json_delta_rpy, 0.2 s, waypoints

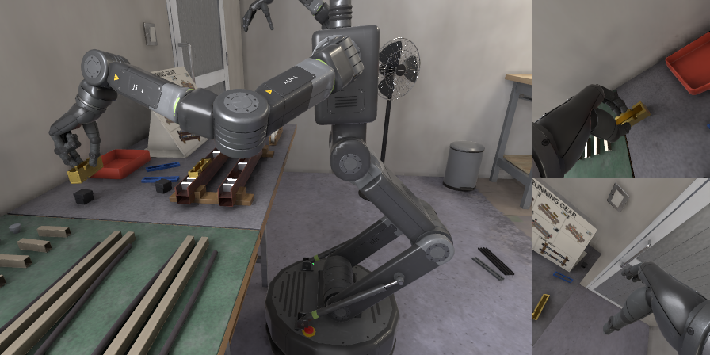R 340 -499 1257, 0 0 -100, 100 0 0, 96, tips 15 -12 123, 21 106 124, 4 106 125, -13 107 122, -28 104 102. L 590 422 961, 0 1 -100, -99 -12 0, 19, tips 15 -30 124, 24 -64 125, 6 -64 125, -10 -42 56, -22 -42 51. Base. Camera 64 1040 1196, 16 -91 -38, -99 -16 -3

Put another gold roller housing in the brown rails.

{"right": {"position": {"x": 0.1, "y": -0.1, "z": 0.0}}, "left": {"position": {"x": -5.3, "y": 2.5, "z": 2.7}, "rotation": {"roll": -0.2, "pitch": 0.4, "yaw": -0.7}, "grip": 0.05, "thumb": {"thumb_x": 1.9, "thumb_y": -20.6, "thumb_z": -6.7}, "index": {"index_x": -1.3, "index_y": 9.5, "index_z": -3.4}, "middle": {"middle_x": -0.4, "middle_y": 11.2, "middle_z": -4.7}, "ring": {"ring_x": -0.5, "ring_y": -1.1, "ring_z": -0.5}, "little": {"little_x": 0.3, "little_y": -0.1, "little_z": -0.3}}, "base": {"forward": -0.2, "left": 0.2, "turn_left": 0.0}}
